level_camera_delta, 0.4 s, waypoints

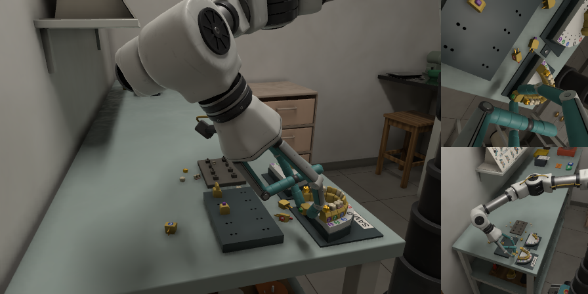R 119 256 407, 52 83 21, 79 -56 25, 41, tips 0 53 154, 12 5 200, -13 6 200. Base. Camera 311, 0 36 93, 100 1 0

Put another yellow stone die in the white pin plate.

R503472569493508554486t500501500i496499499m503499499 B500501500
